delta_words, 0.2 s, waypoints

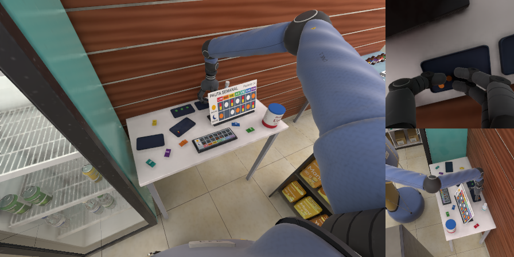R 106 671 858, 0 100 0, -100 0 -6, 13, tips 0 -18 158, 15 17 160, -15 17 160. Base. Camera 685, 0 74 67, 100 0 0

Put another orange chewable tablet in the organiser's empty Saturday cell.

R right 1 down 6 close 1t500499500i500501500m500500500 B500500500
